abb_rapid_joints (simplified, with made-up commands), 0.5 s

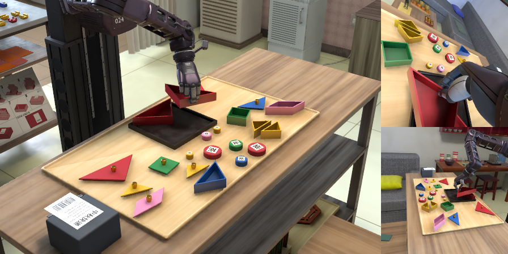R joints 108 25 -129 114 65 -73 130, 485 -98 89, -7 5 -100, 81 -57 -9, 0, tips 11 34 104, 19 43 105, 5 44 105, -9 35 47, -18 35 43. Torso joints 617. Base. Camera 1380 -1233 838, -54 67 -51, 79 62 -1
MoveAbsJ [108.4,24.5,-129.0,113.5,65.1,-73.4,130.1], v10, fine, tool0;
g_MoveTo 0.0;
Set_thumb [11.2,34.2,103.6];
Set_index [19.5,42.5,104.9];
Set_middle [5.4,44.2,104.5];
Set_ring [-8.8,35.4,47.1];
Set_little [-18.4,35.1,42.6];
Set_torso [616.7];
Set_base [0.0,0.0,0.0];

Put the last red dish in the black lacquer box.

MoveAbsJ [108.5,24.6,-132.1,111.8,68.8,-74.7,138.7], v60, fine, tool0;
Set_thumb [18.4,70.1,79.1];
Set_index [14.5,23.7,94.0];
Set_middle [3.6,26.9,92.7];
Set_ring [-9.0,35.6,46.8];
Set_little [-17.9,34.3,43.2];
Set_base [-0.1,-0.1,0.0];
